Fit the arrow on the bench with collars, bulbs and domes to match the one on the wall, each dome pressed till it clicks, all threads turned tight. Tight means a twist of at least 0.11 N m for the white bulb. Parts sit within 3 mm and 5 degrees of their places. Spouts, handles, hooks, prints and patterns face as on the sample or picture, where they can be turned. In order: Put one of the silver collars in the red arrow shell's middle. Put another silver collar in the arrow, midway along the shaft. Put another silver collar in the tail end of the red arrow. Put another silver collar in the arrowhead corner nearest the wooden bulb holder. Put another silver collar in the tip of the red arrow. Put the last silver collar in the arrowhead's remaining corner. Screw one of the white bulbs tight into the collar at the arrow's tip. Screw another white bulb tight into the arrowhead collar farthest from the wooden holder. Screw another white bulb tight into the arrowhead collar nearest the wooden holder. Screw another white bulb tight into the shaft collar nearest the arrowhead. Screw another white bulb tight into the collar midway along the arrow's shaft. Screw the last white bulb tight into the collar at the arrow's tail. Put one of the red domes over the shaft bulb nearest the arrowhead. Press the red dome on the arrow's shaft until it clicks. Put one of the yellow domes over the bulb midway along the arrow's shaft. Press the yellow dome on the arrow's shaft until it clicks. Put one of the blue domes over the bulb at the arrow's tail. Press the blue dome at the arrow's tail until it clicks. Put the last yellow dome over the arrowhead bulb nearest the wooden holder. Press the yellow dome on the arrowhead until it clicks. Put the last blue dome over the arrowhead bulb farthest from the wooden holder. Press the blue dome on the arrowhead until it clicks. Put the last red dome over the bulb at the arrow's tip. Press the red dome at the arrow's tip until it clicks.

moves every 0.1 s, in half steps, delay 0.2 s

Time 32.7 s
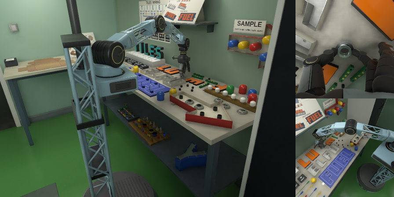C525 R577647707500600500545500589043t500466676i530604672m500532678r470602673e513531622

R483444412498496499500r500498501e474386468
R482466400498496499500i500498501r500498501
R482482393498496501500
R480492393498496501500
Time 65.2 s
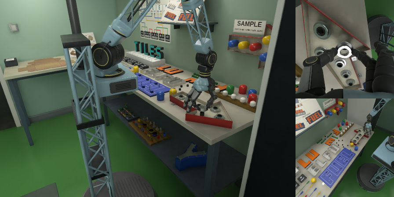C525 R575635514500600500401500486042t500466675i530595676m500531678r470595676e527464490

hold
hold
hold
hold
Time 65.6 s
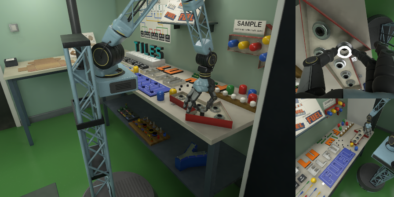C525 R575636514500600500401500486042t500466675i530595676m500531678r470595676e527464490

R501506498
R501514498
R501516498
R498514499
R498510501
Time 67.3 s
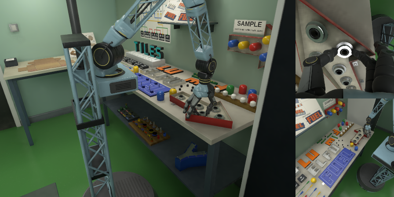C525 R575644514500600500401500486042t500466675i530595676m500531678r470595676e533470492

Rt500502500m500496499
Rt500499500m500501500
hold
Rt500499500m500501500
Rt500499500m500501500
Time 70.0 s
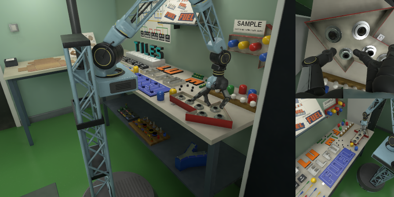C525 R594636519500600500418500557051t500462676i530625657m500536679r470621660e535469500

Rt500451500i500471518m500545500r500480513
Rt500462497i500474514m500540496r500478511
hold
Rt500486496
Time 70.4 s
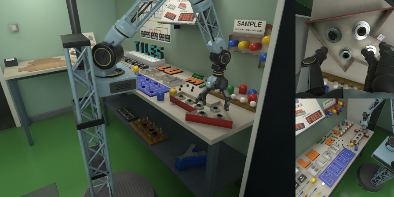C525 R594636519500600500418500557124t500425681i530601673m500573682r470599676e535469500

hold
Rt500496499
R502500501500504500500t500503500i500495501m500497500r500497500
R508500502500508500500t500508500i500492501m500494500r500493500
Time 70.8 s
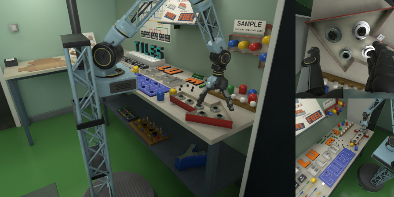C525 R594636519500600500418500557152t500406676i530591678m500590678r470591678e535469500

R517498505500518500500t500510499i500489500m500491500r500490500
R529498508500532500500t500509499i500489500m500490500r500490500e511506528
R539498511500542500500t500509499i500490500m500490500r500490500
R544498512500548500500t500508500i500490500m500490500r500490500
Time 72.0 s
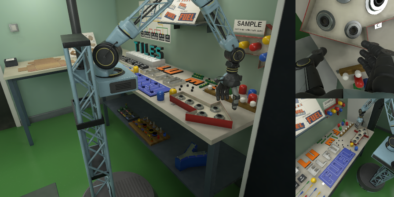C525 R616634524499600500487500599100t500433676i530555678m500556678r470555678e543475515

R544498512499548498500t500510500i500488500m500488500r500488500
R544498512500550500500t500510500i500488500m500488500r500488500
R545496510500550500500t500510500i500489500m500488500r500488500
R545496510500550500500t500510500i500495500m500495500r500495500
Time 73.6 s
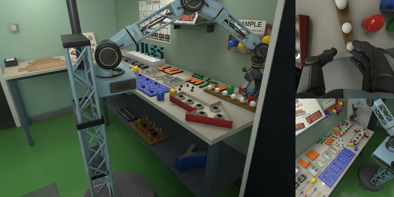C525 R654632534499600500598501521043t500464676i530531678m500530678r470531678e557499539

R512504503500514500500
R504508501
R501508498
R498504499
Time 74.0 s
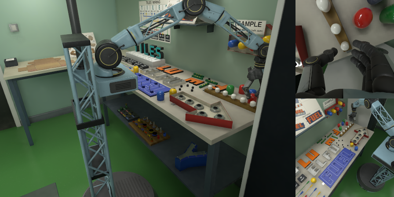C525 R659633536499600500600501505042t500466676i530531678m500531678r470531678e559505542

hold
hold
hold
R500500500
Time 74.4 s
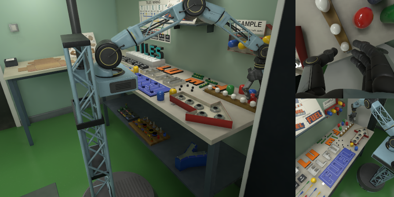C525 R658633535499600500600501505042t500466676i530531678m500531678r470531678e560506542

R500500500
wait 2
R500516500
R500532500
R500540500
R500534500
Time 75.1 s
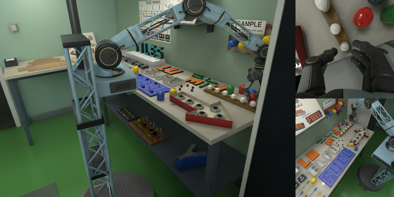C525 R658636536500600500600500505042t500466676i530531678m500531678r470531678e560508542

R500524500
R500516500499500498500
R500510500
hold
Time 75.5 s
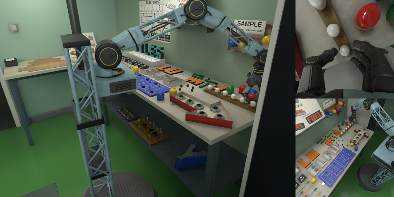C525 R659642536499600500600501505042t500466676i530531678m500531678r470531678e562511542

hold
hold
Rt500503500i500497500m500496500r500496500
Rt500507500i500495500m500495500r500495500
Rt500505500m500495500r500495500
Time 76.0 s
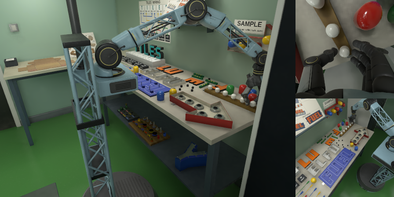C525 R659643536500600500600500505041t500466676i530531678m500531678r470531678e562511542

Rt500505500i500495500m500495500r500495500
Rt500505500i500495500m500495500r500495500
hold
Rt500504499i500499500m500498499r500499499
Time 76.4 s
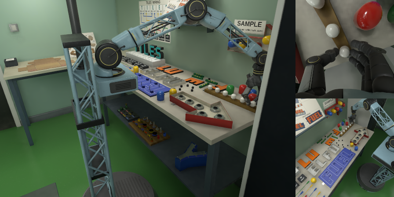C525 R659643536500600500600500505029t500472676i530525678m500525678r470525678e562511542

Rt500508497i500498499m500495498r500497499
Rt500511496i500496498m500493497r500496498
hold
R500494500t500510497i500496499m500490497r500496499
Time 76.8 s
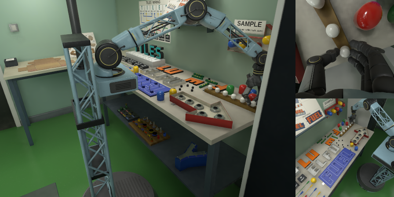C525 R659643536500600500600500505027t500476675i530522677m500526678r470521677e562511542

R500484500t500508498m500488497
R497468497500496500500
R489448493500488500500t500508498m500487497
R477438487500472500500i500499500r500499500
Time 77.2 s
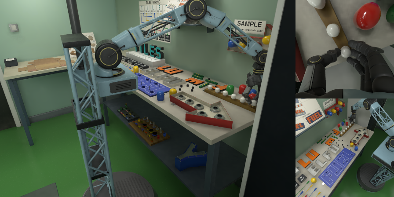C525 R658640535500600500600500506026t500477675i530518676m500527679r470518676e561509542

R460442479500450500500
R444460470499432502500t500507498m500488497
R435478466499420502500t500506498i500501500m500490497
R429490464501414502500t500504499i500501501r500501501
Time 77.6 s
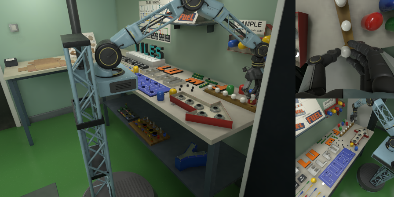C525 R651629531501600500592499539026t500477675i530517676m500527679r470517676e555495537

R427496463501412502500t500503499i500502501m500491498
R428498461499412502500r500502501
R429500464499412502500e469456446
R429500464499412502500t500502500i500501501m500492498e470460444
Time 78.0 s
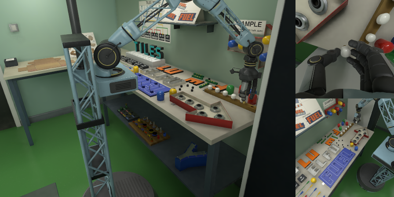C525 R636628523501600500551500586027t500476675i530519677m500526679r470518677e548482524

R429500464499412502500e469462440
R430498462500410500500i500501500r500501500e468464435
R428500461501410502500i500501500m500493498e466468435
R427500463501412502500t500502499m500494498r500502500e466472435
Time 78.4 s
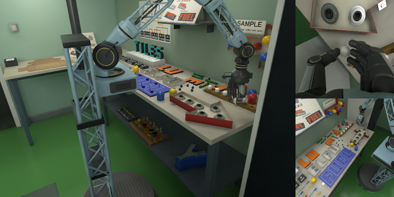C525 R621628516501600500487500599027t500475676i530520678m500525679r470519677e541474512

R429500464499412502500i500502500
R431500464500416500500
R436500468500424500500t500504499i500501500m500493498
R451502474499438502500t500507498i500498500m500492498r500498500
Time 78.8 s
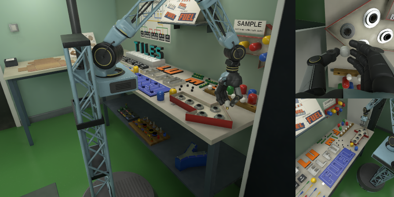C525 R607628509500600500436500577028t500474676i530521677m500525679r470520677e536469502

R467504483499458502500t500510497i500496499m500491497r500497499
R484508491501478502500
R492508498t500508498
R498506499t500506498i500500501m500491498
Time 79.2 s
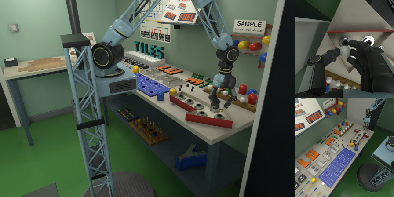C525 R598628504500600500411500545026t500476676i530519677m500525679r470519677e530466492

R500504500500500500500t500504499m500492498r500500501
R500502500t500503499i500502501r500501501
Rt500502499m500492498
Rt500501499i500502500m500493498r500502500
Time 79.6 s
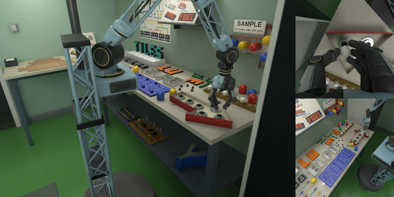C525 R597630504500600500410500544027t500476676i530519678m500526679r470518677e531467491

Rt500501500i500502500
Rm500494499
Rt500505499i500500499m500493498r500499500
Rt500508498i500498499m500492498r500498500
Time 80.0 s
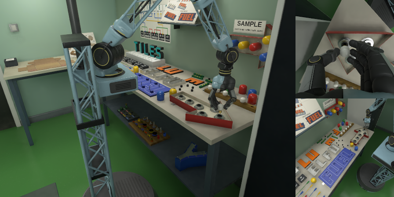C525 R597630504500600500410500544028t500474676i530521678m500525679r470520677e531467491

R499506502
R499514502t500507498
R499520502t500505498m500493498r500501500
R500520500t500503499i500501501m500494498
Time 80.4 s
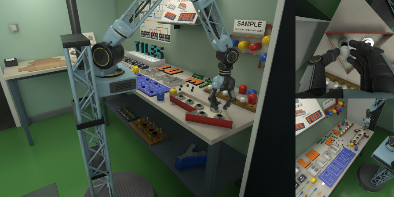C525 R597631504500600500410500544027t500475676i530520677m500525679r470518677e531468491

R498518499t500502499
R498514499i500502501r500501501
R500512500i500501500
R502508499t500504499m500493498
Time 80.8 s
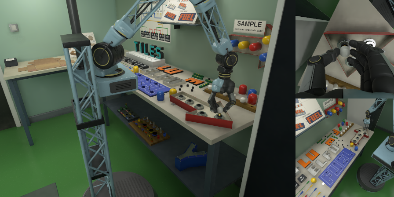C525 R597635504500600500410499544027t500474676i530521678m500525679r470519677e533470491

R502506499498508499500t500505499i500499500r500499500
R500504500498524499500t500506498r500499499
R500504500500544500500
R500504500500566500500t500505499
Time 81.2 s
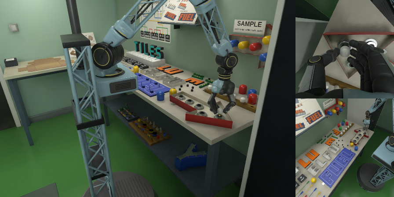C525 R597636504500600500414500551027t500475676i530521678m500525678r470520678e535471493

R500502500500588500500t500504499m500494499
R499502502500602500500t500505499
R499504502498610499500
R500502500498614499500e508498569
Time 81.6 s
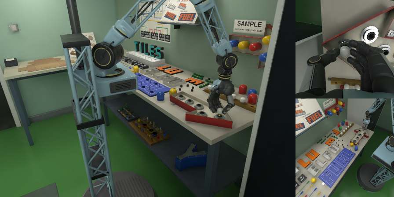C525 R597636504500600500448500585027t500475676i530520678m500525678r470519677e535470498

R500502500500614500500
R500502500500614500500
R500502500500614500500t500504499
R502502501498614499500i500501500r500501501
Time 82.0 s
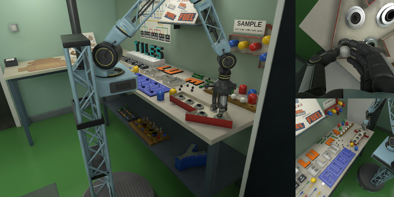C525 R597636504500600500527500596027t500475676i530520678m500525678r470519677e536469509

R502502501498614499500t500503499m500494499
R502502501500614500500m500495499e509512567
R500502500500614500500t500503499
R500502500500614500500
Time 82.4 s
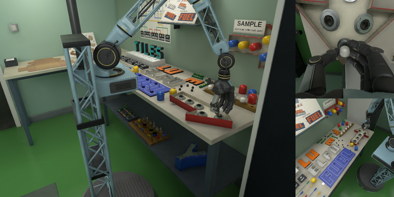C525 R597636504500600500593500536027t500474676i530521678m500524678r470520678e538470525

R500502500500612500500t500504499
R500502500498608499500t500505499m500495499
R500502500498606499500
R502502501500606500500
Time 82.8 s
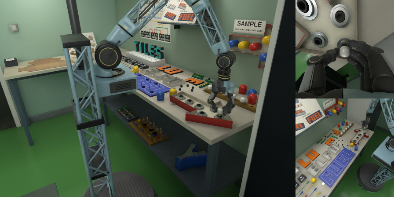C525 R597636504500600501594500466027t500474676i530521678m500524678r470520678e539472534

R501502498500604500500t500504499
R501500498500602500500e506528562
R500500500500602500500m500496499
R502502501500600500500t500504499
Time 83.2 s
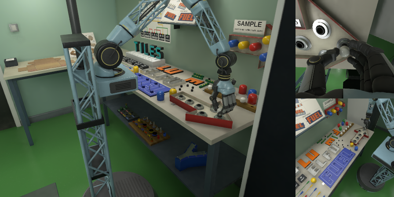C525 R597636504500600500535500406027t500473677i530521678m500524679r470520678e540478549

R500502500498598499500r500501500
R500500500498596499500i500501500
R500500500500594500500
R501500498500594500500e504534547
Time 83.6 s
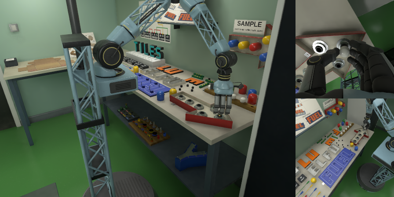C525 R597636504500600500472500404027t500473677i530521678m500524679r470520678e541482557

R501500498500594500500
R502500501498592499500i500499500r500499500
R501500498498590499500
R501500498500590500500e502534538
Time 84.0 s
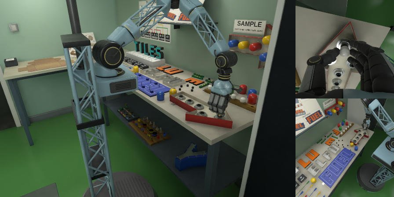C525 R597636504500600500417500444028t500473677i530522678m500524679r470521678e541489567

R500500500501586498500
R501500498500576500500t500503499i500501500r500501500
R501500498500562500500m500496499
R500500500500544500500t500502499
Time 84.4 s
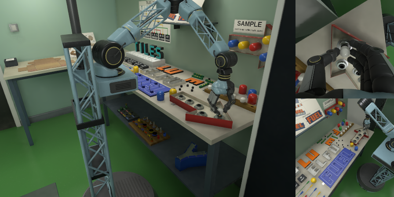C525 R597637504500600500400500504028t500474677i530521678m500525679r470520678e541496574

R500500500500528500500
Rt500503499m500495499
Rt500505498i500499499m500494498r500499499
Rm500493498
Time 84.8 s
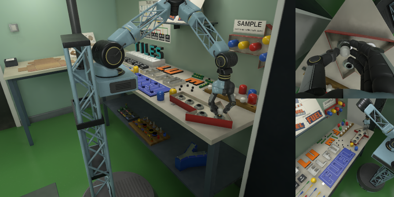C525 R597637504500600500406500533028t500474676i530522678m500525679r470521678e542499577

Rt500506498r500498499
Rt500503499m500496499r500499500
Rt500500501m500499500r500501500
Rt500499500i500501501m500501500r500502501
Rt500499500i500502501m500501500
Rt500498500i500503501m500501500r500502501
Rm500501500r500502500
Rt500495500i500505500m500505500r500505500
Rt500494500i500507500m500506500r500509500
Rm500504499
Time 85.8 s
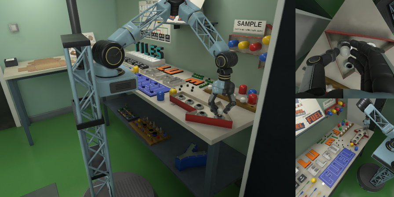C525 R598637504500600500406500533032t500472676i530524678m500527679r470522678e542499577

Ri500504500m500501499
Rt500499499i500502500
hold
hold
hold
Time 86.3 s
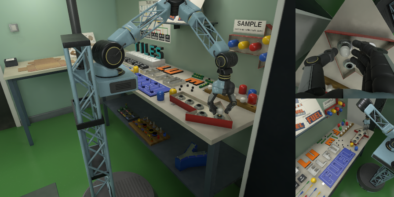C525 R598637504500600500406500533041t500467676i530531678m500531678r470531678e542499577

R498500499500494500500e499502504
R500500500500480500500e498496501
R500500500500458500500
R501500498500434500500
R499500498500418500500e499472473
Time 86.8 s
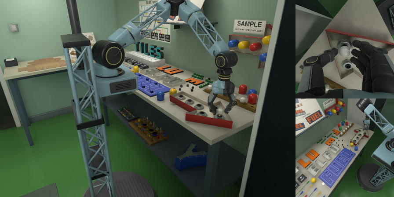C525 R597637504500600500403500523041t500467676i530531678m500531678r470531678e542499577

R500500500500412500500
R499500502500410500500
R500500500500410500500
R500498500500410500500e497472464
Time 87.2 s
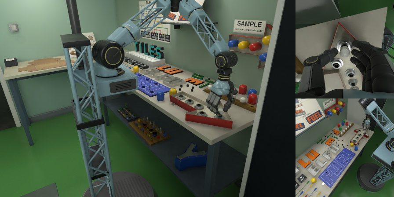C525 R597637504500600500407500464041t500467676i530531678m500531678r470531678e542493572

R500500500500410500500
R500500500500408500500
R501500498500406500500
R501500498499404502500e498474456
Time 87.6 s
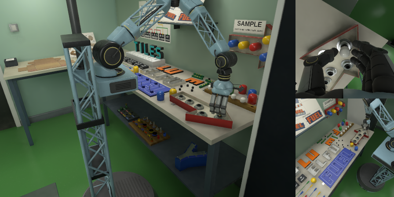C525 R597637504500600500457500410041t500467676i530531678m500531678r470531678e541485561

R499500502499402502500
R499500502502402501500e498476454
R498500499502402501500
R499500498500402500500
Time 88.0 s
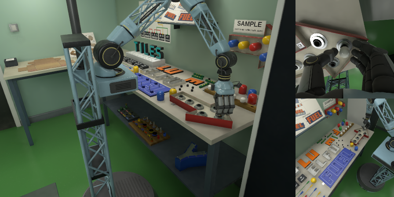C525 R598637504500600500526500404041t500467676i530531678m500531678r470531678e541480551

R500500500500398500500
R500500500500396500500
R500500500500394500500
R500500500501394502500
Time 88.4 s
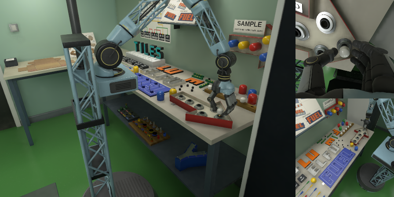C525 R597637504500600500585500447041t500467676i530531678m500531678r470531678e540475540

R500500500501392502500
R500500500500392500500e496488447
R500500500500392500500
R498500501500392500500
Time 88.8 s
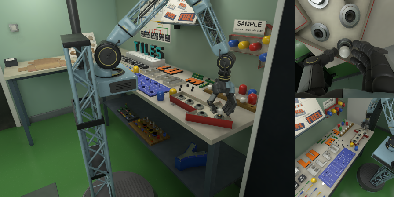C525 R598637504500600500597500524041t500467676i530531678m500531678r470531678e539472528

R500502500502392501500
R501500498502392501500
R500500500500392500500e495498449
R499500502500392500500
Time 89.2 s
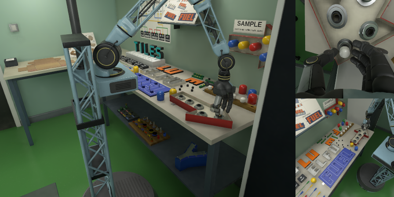C525 R597638504500600500559500581041t500467676i530531678m500531678r470531678e538470519

R499500502500392500500
R501500498500392500500
R501500498502392501500
R500502500502392501500e494506446
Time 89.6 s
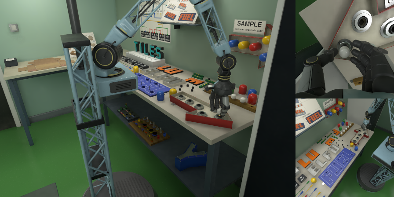C525 R597638504500600499473501596041t500467676i530531678m500531678r470531678e537470504

R500500500500392500500
R499500502500392500500
R499500502500392500500
R500502500500402500500
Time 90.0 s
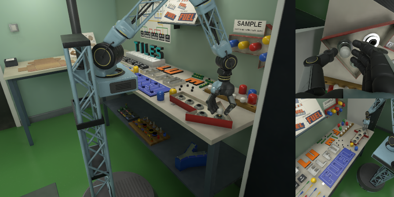C525 R597638504500600500412500547041t500467676i530531678m500531678r470531678e535471493

R500502500500430500500e494514445
R500500500502458501500
R500500500502482501500
hold
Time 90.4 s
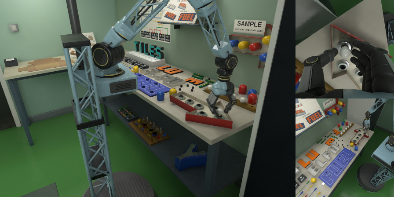C525 R598638504500600500400500495041t500467676i530531678m500531678r470531678e534474482

R499500502
hold
hold
Ri500499500m500499500r500499500
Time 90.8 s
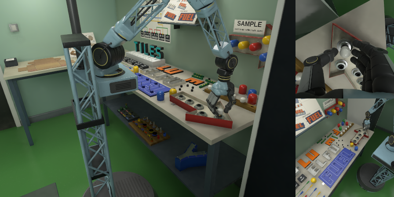C525 R597638504500600500400500493041t500467676i530531678m500531678r470531678e534474482

Rt500504500i500496500m500496500r500495500
Rt500507500i500492500m500492500r500492500
Rt500511500i500490500m500490500r500489500
Rt500510500i500495500m500495500r500495500
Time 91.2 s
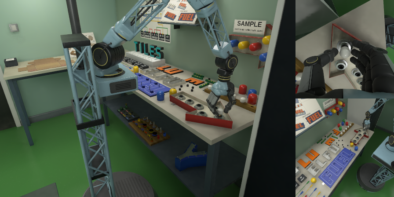C525 R597638504500600500400500493038t500468676i530529678m500529678r470528678e534474482

Rt500504500i500495500m500501500r500495500
Rt500505498i500498499m500495498r500497499
Rt500514495i500493498m500489497r500493498
Rt500522491i500490496m500484495r500490496
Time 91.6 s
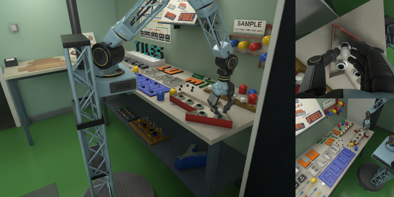C525 R598638504500600500400500493029t500475676i530521678m500527679r470520678e534474482

R498500501500512500500t500522490
R498500501500530500500t500522491i500493498m500482495r500492498
R496500501500562500500r500496499
R496498501500592500500m500481495
